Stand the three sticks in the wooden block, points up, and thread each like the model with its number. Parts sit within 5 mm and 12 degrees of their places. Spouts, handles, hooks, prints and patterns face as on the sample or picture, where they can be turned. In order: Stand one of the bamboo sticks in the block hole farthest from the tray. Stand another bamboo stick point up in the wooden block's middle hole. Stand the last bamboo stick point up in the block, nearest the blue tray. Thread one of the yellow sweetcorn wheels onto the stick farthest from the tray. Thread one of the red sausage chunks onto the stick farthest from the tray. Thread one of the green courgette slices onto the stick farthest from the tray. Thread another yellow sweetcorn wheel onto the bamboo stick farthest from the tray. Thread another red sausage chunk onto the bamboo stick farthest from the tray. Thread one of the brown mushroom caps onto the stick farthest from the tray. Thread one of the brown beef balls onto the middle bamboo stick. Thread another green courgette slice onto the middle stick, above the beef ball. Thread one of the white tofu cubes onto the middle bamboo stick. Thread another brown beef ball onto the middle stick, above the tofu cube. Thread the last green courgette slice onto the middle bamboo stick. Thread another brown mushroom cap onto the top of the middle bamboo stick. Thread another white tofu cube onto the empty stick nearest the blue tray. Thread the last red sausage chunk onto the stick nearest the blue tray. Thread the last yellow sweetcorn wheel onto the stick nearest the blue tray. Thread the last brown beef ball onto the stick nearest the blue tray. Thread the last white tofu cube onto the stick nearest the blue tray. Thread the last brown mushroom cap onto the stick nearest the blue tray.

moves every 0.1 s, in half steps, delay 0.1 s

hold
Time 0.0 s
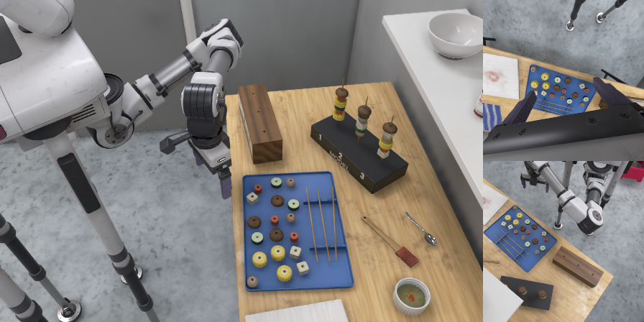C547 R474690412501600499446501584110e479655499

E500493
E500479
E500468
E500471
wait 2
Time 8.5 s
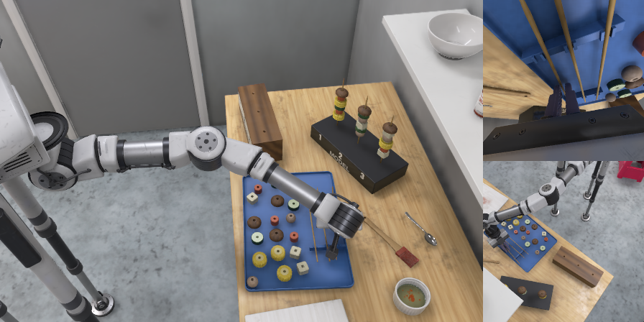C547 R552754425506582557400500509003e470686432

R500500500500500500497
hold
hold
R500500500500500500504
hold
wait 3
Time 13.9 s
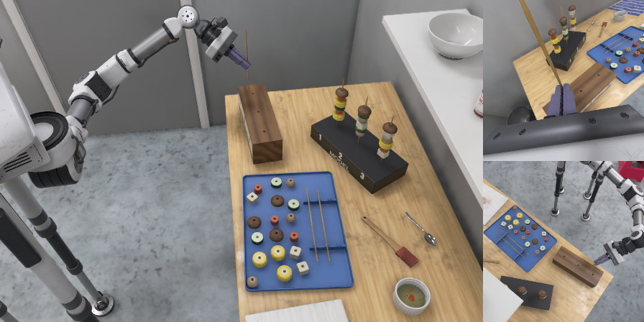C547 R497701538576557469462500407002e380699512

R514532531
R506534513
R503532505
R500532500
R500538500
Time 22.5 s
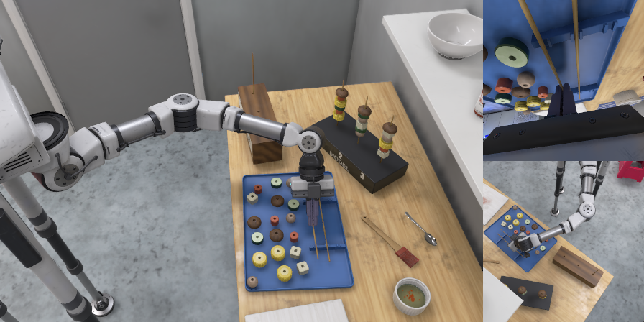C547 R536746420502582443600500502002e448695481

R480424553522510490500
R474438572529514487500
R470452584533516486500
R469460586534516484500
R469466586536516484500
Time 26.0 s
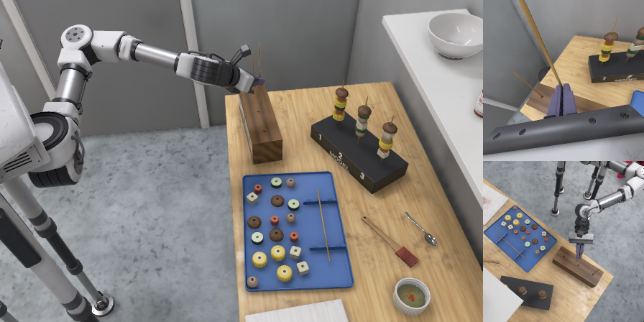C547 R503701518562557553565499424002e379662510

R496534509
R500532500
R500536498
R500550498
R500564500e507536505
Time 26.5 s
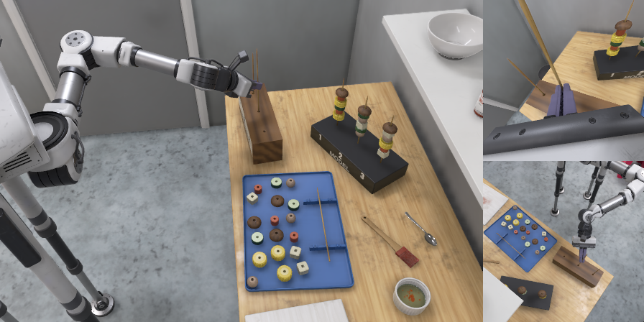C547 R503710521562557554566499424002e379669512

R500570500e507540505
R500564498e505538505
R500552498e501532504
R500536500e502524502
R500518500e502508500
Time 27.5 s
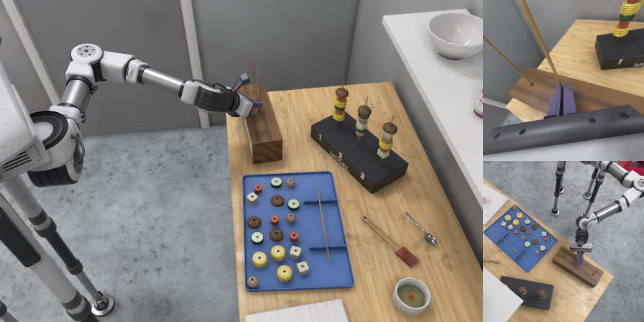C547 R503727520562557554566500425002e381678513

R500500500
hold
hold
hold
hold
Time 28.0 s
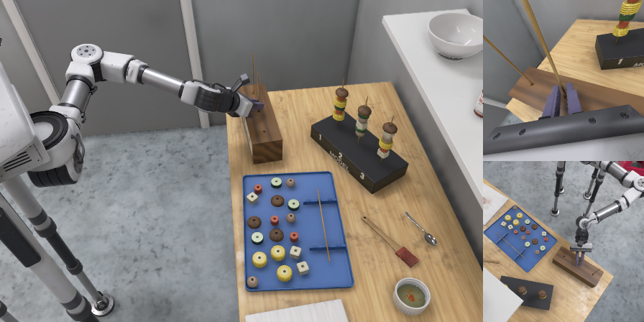C547 R503727520562557554566500425013e381678513

hold
R479492482
R465488459498498502500e482486499
R474488436487494506500e502480498
R501496423475488512500e543482498
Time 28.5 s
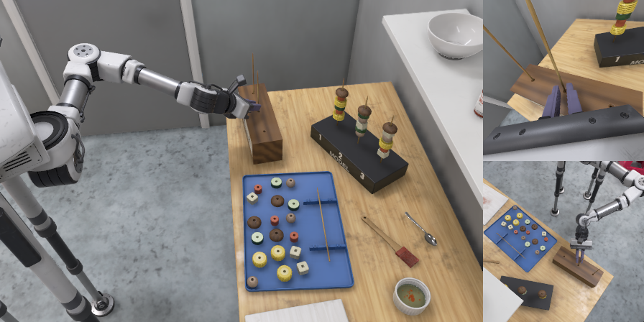C547 R498726515561558554566499425013e379676513

R521504421469486514500e570486495
R533508425466484516500e581494493
R536508430466484516500
R536508428466484516500
R536506428467486514500
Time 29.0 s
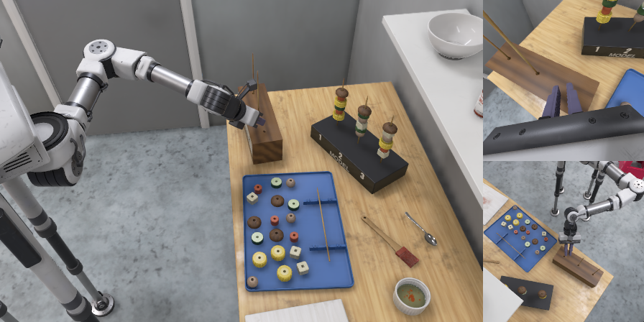C547 R505727496547578541576488436013e398675511

R536506428467486514500
R536506428466484516500
R537508426466484516500
R536510428467484514500
R536510428467486514500
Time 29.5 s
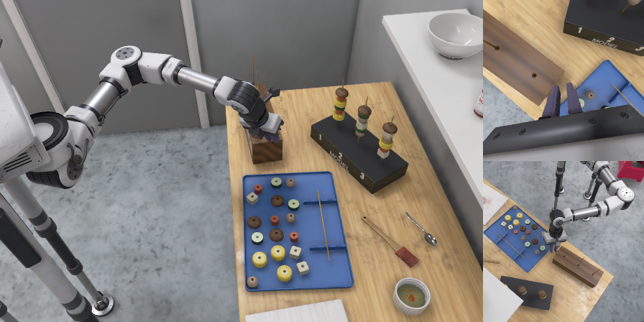C547 R514729477531593521586482452013e417679505

R537510426469486514500
R539510426469486514500
R539512426467484514500
R536514428467484514500
R537516426467484514500
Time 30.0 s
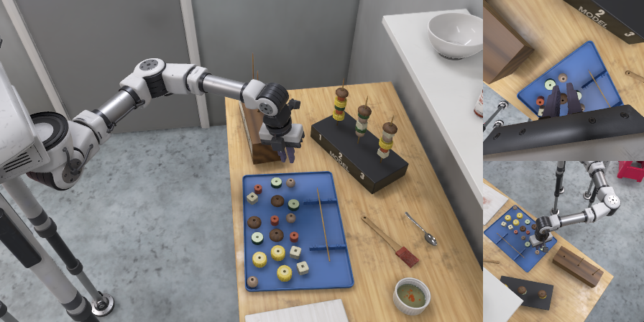C547 R524731458518598496594482470013e433685496

R537516426467486514500
R539518426467486514500
R539518426467484514500
R539520424469484514500
R539520426469484514500
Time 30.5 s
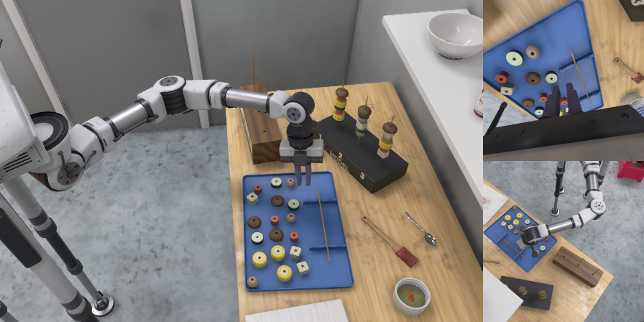C547 R533736439507595468598488487013e445692484

R539522426467484514500
R536522430467486514500
R532518439473488511500
R525512454480490508500
R515506476489494504500
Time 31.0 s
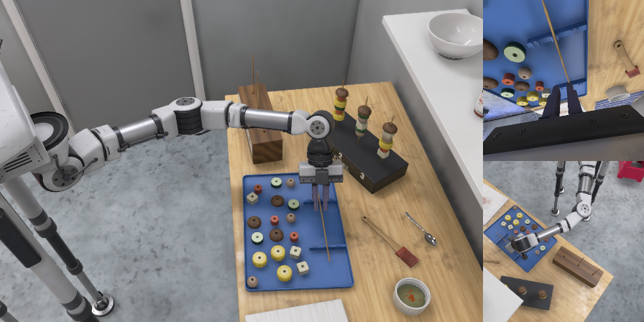C547 R542741422502584445600499501013e454699472

hold
R500500500
hold
R500504500
R500518500
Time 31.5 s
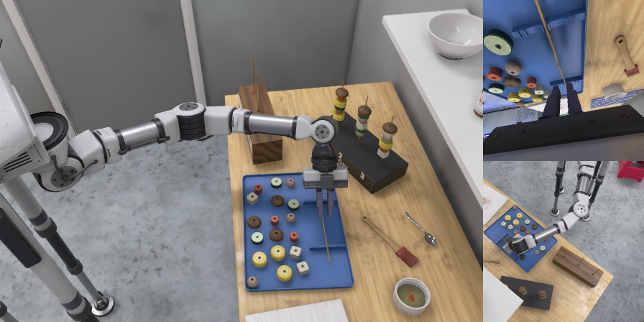C547 R544742420502582443600500502013e454700471

R500536500
R500546500
R500546500
R498540500
R500530500
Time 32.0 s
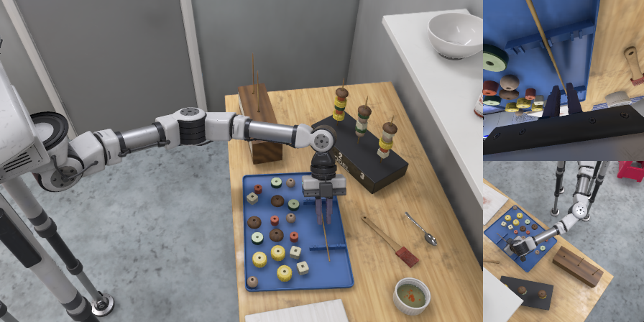C547 R543752420501582443600500502013e454705470

hold
R500504500
hold
R500500500500500500496
hold
R500500500500500500496
hold
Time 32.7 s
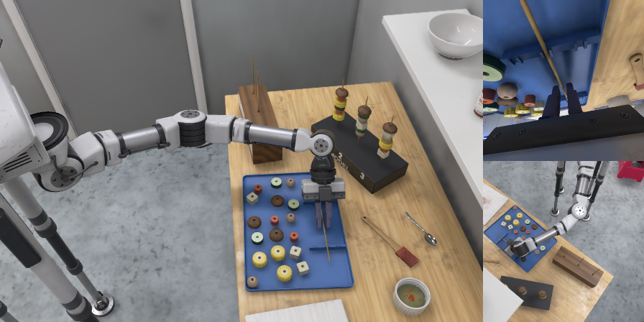C547 R544754420502582443600500502010e454705470

R500500500500500500497
hold
R500500500500500500497
hold
hold
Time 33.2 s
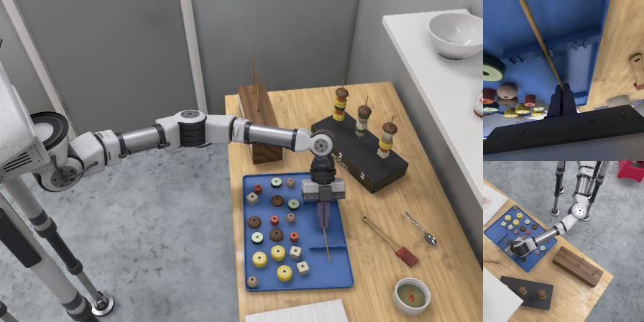C547 R544754420502582443600500502002e454705470

R500500500500500500504
hold
hold
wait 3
R500472500
R498440502502500498500
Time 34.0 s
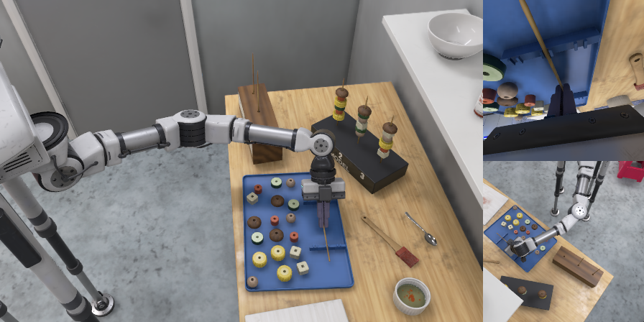C547 R543754420502582443600500502002e454705470

R493418513509504496500
R487418524516508493500
R481430535524512490500e486454528
R476444540531516488500
R475460546534516484500
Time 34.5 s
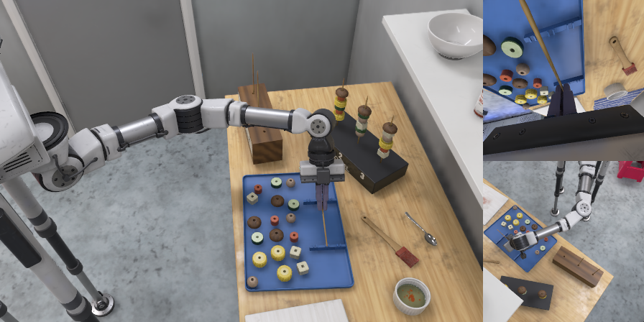C547 R540735425504589454600494496002e452693477

R475468546534516484500
R475472546533516486500
R475472546535516486500
R475474546536516484500
R477472546534516484500
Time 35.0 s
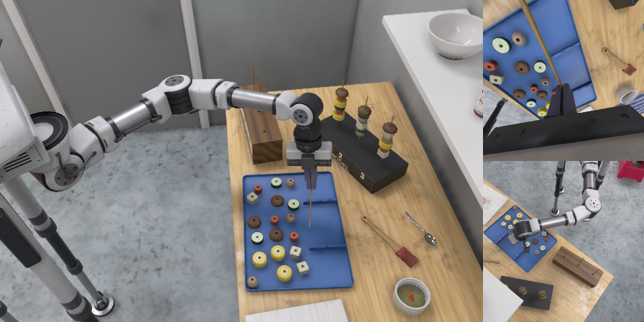C547 R534727437512598482596484479002e445682485

R477472546533516486500
R477472546533516486500
R477470544533516486500
R477470544534516484500
R477470544536514484500
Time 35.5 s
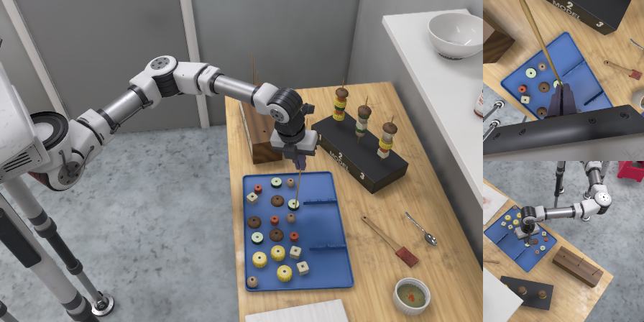C547 R528719448525597508590481460002e437672492

R477470546536514484500
R477468544533516486500
R477468544533516486500
R478466543533516486500
R478466543534516484500
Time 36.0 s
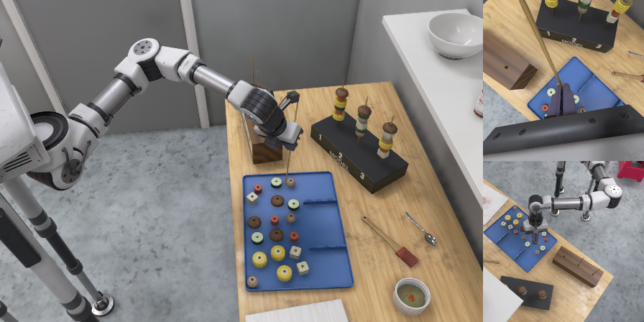C547 R522711460540586532580484443002e427662497

R477466544534516484500
R479468545533514486500
R480466543533514486500
R478466539533514486500e452480515
R481472533527514487500e460502517
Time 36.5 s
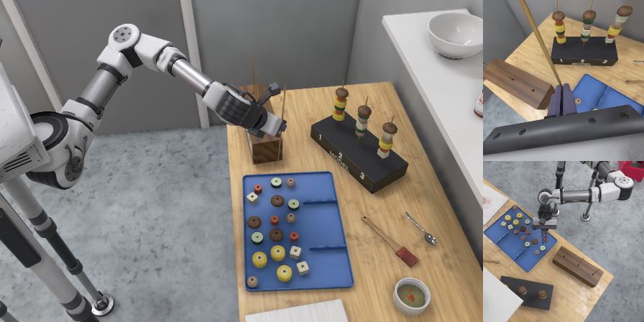C547 R516702471556567549570494429002e414655501

R487478524522510490500e470520521
R493488513e485520513
R497496504
R500500502500500500500
hold
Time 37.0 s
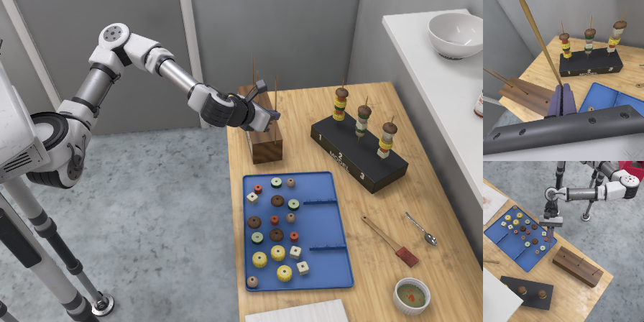C547 R514699475562557554566499425002e410658503

hold
R491502527500500500508
R481504557
R472504584
R470506592
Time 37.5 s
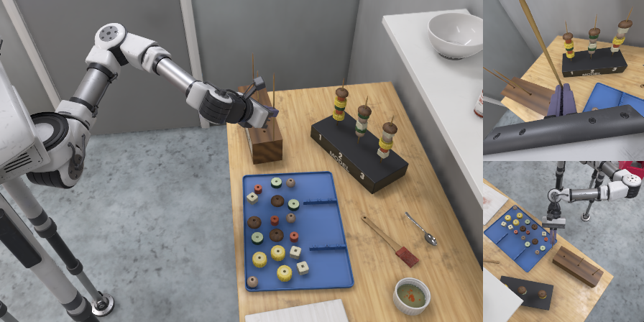C547 R511699482562557554566499424002e402659507

R475516579
R481528555
R491534527e480512506
R496534509
R500532502
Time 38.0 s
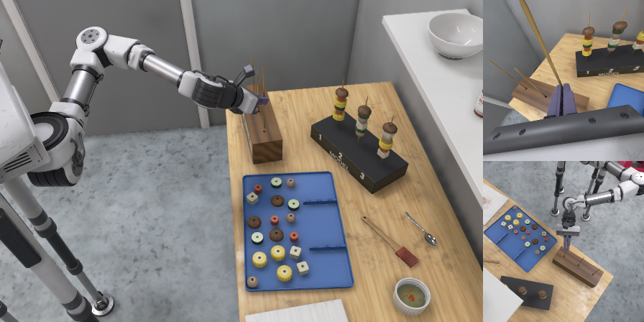C547 R506705497562557554565499424002e392664510

R500536500
R500550500
R500564500
R500570500
R500566500e512534502
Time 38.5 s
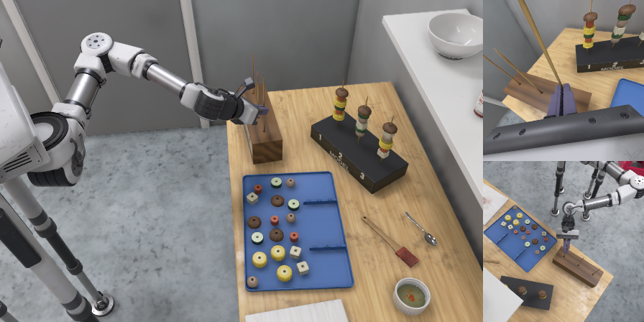C547 R507717497562557554566499424003e393672511

R500552500e508522502
R500536500
R498518500
hold
hold
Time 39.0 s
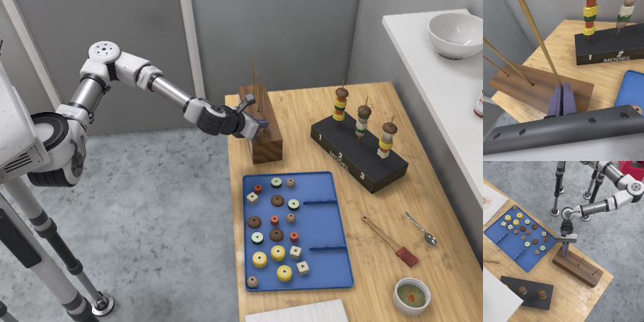C547 R507727497563557554566499424002e394676512

R500500502
R500500502500500500511
hold
hold
hold
hold
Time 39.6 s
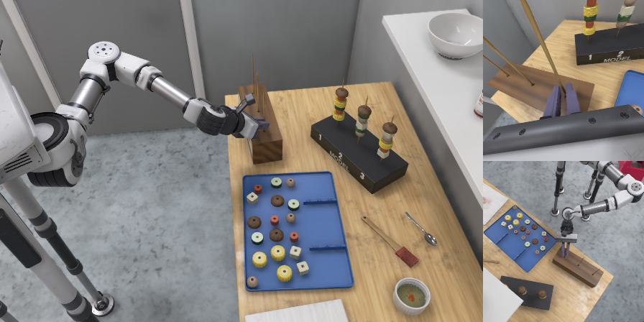C547 R506727498563557554566499424013e394676512

hold
R500500498
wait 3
R481494482
R463490460500500500535
R460492431500506502500
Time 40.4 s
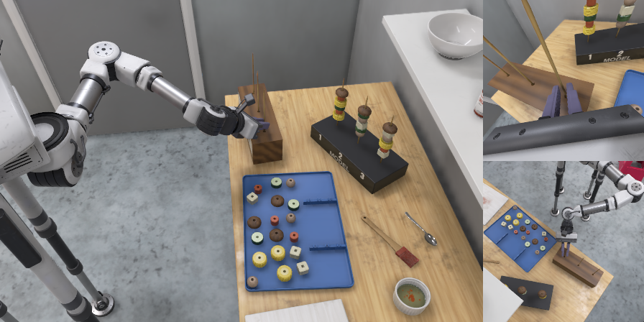C547 R504726495563557554566499424013e393675512

R473502409499512504500e521492496
R488512394499516506500
R497518389499516506500
R501522388497518506500
R503522389497518506500e571512481
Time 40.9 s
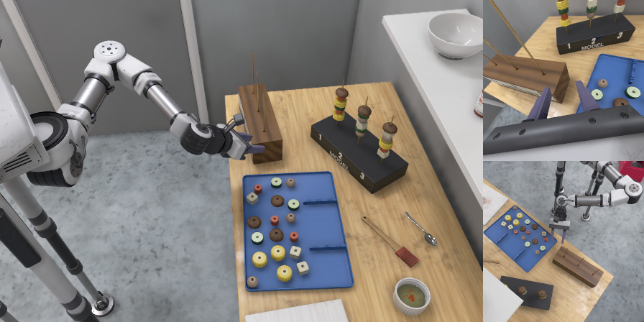C547 R500728471566559546557501418048e404677510

R503522389497518506500e576510476
R503522389497518506500e579512470
R503520389497520506500
R501520388497520506500
R501520388497520506500
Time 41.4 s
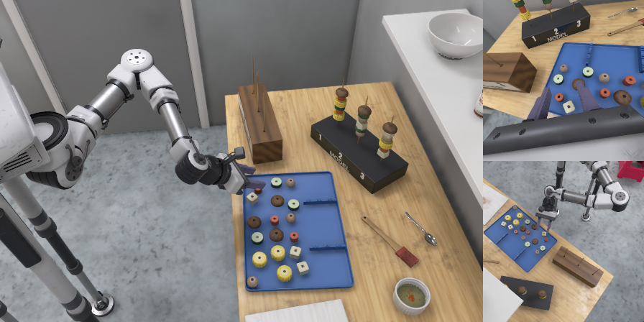C547 R500734442570564533542501409048e424680502

R501522388497518506500
R503522389497518506500e578518446
R501522390497518506500e577512439
R501520390497518506500e571514436
R500520394497518506500
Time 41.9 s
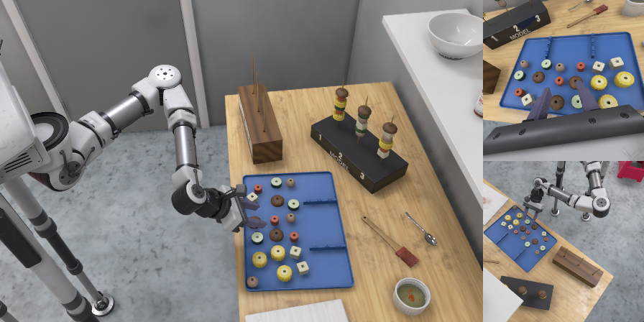C547 R501739413571568520527500404048e443685487

R501516411499516506500
R501510433499512504500
R501506464
R501504486
hold
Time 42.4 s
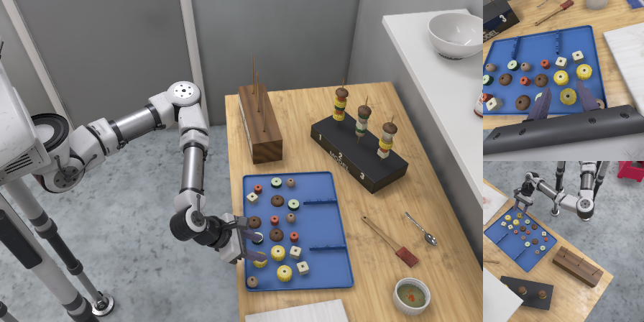C547 R501742396570570512517500402048e452688477

hold
R500518502500502500500
R500534502
R502544502
R502542500
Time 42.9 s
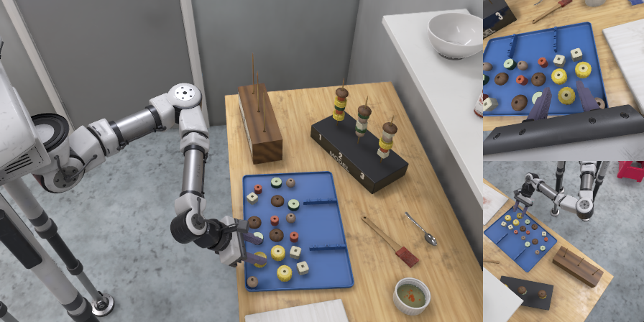C547 R501747396570570512517500401048e451691478

R500536498
R498526500
R500514500
hold
R500500500
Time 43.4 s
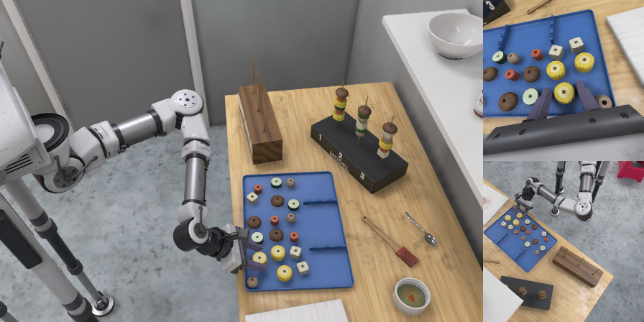C547 R501754396570570512517500401048e452694477

R500498500500500500495
hold
R500500500500500500495
hold
R500500500500500500495
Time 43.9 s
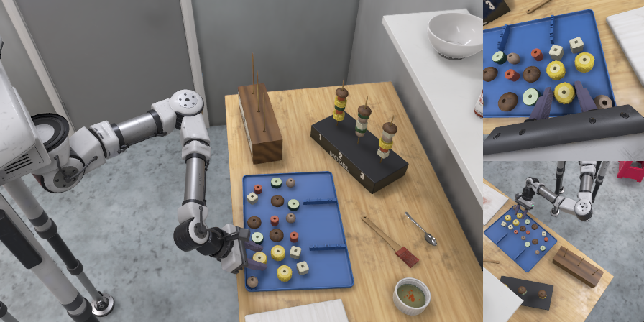C547 R501754396570570512516500401043e452694477

R500500500
R500500500500500500495
hold
R500500500500500500495
hold
R500500500498500500495
R500500500498500500504
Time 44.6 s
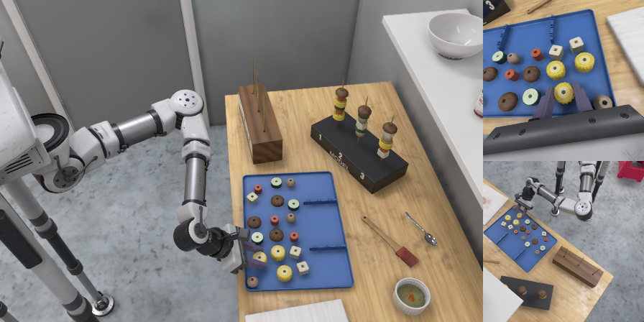C547 R501754396570570512516500401035e451694477

hold
hold
R499472504500500500506
R499444514
R496432544e468454541
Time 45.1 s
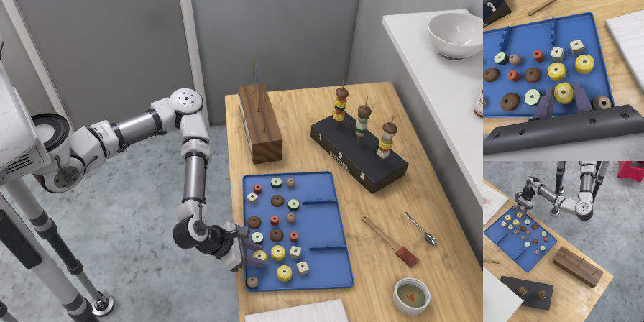C547 R501748397571570511516499401035e450692479

R494438574e442450566
R492446596e417452580
R493450602e403456583
R492454606
R492454606
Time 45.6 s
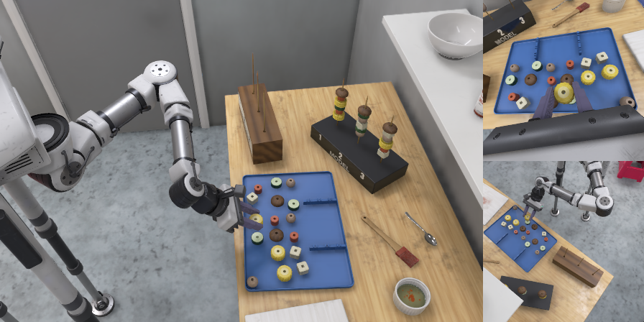C547 R499734420570570511516499401035e429680498

R492454606
R492454604
R492454606e381464536
R494452607
R494452607
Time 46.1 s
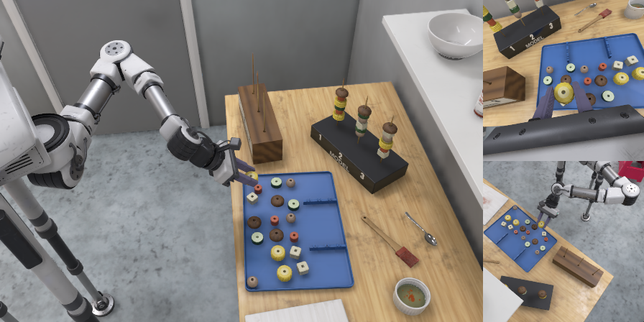C547 R497722447571570511516500401035e399672510

R492454606
R492454606
R492454606
R494454607
R494454607e432482491
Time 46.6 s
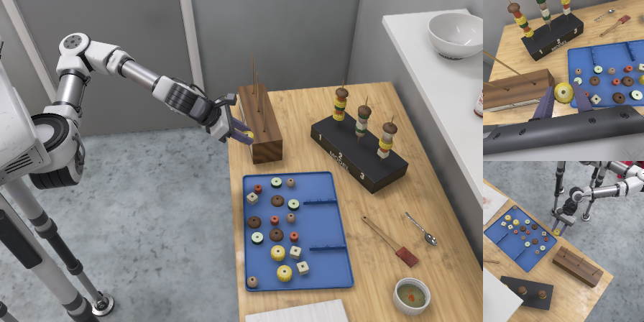C547 R495710475570570511516500401035e374668511

R492454606
R492454606
R492454606
R494454607
R492454606
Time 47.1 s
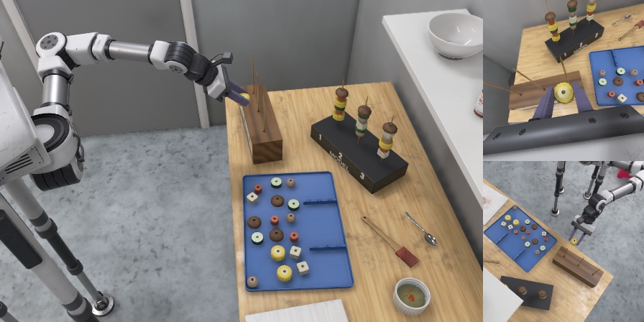C547 R492698502570570511516500401035e362666509

R492454606
R492454606502498500500
R493456602
R494464586
R495472566
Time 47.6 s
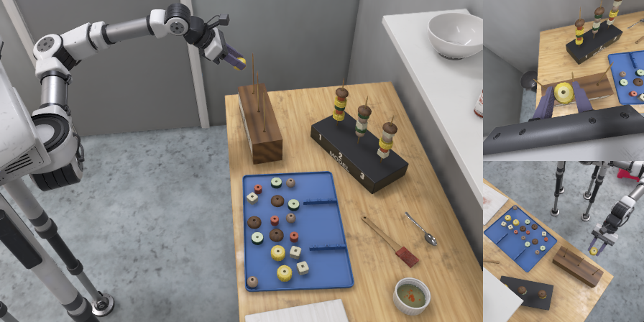C547 R490687528570570512517500401035e362667509

R499484536
R500492512
hold
R500500500
R504502503500500500504
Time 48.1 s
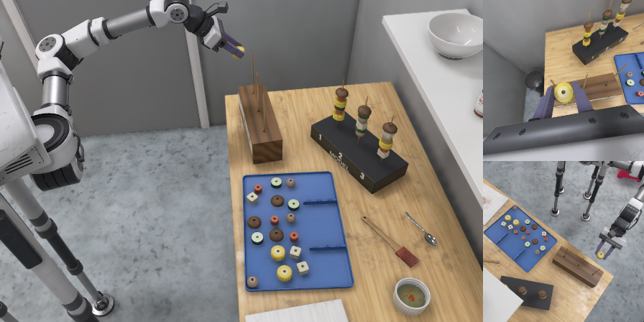C547 R490685532570570512517500401035e363667510

R519502518
R534504533
R546506546
R546510546
R533518531
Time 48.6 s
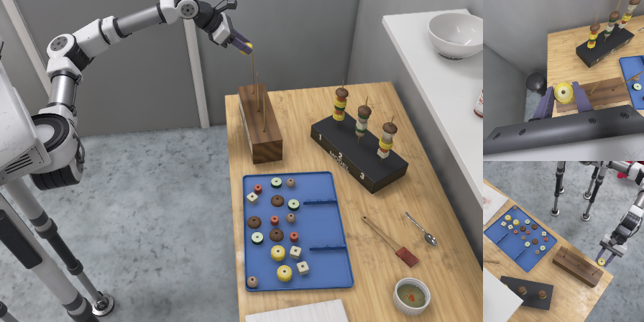C547 R498686540570570512517500401035e373669511

R515528515
R505532505
R500532502
R500534500
R500544500
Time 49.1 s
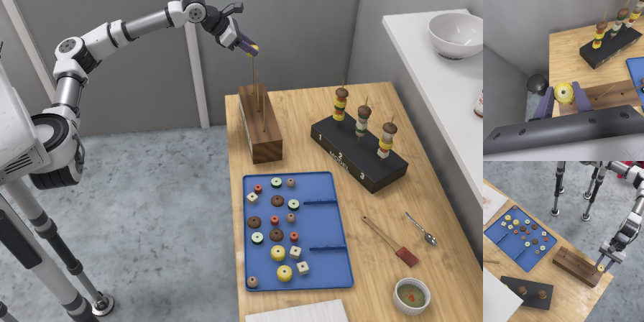C547 R500691542571569513517501401035e374672512

R502544500
hold
hold
hold
R502516502
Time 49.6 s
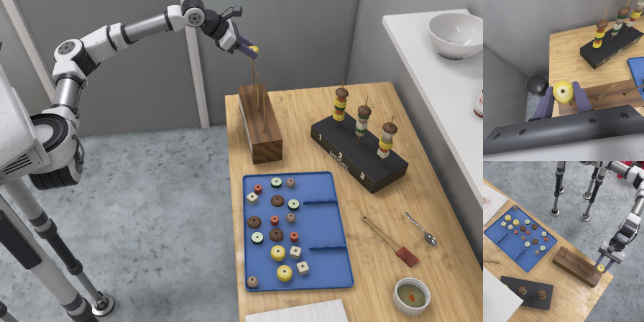C547 R500693542572568513517501401035e373673512

R502504502497500506511
R502500500
hold
hold
hold
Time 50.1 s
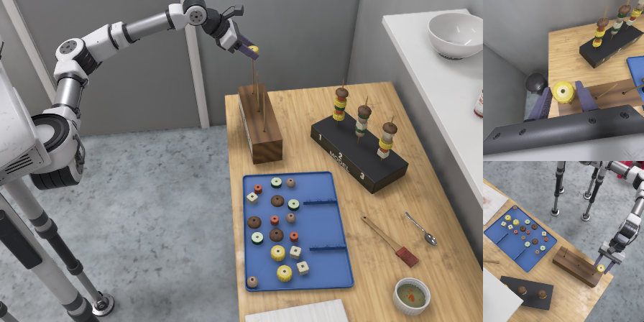C547 R500693543570570512517500401046e374673512

hold
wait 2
R498494500498500510500
R498484500498500522500
R498474500496502532500
R496472499495500536464
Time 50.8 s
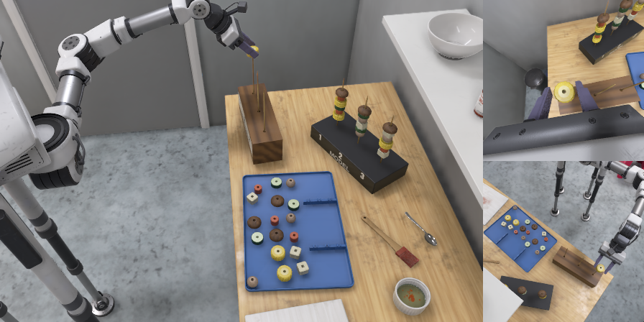C547 R500691542561579511517500401046e380666511

R496476499492500539500
R498482498494500540500
R500492498494500540500
R500500500494500540500
R500504500494500540500
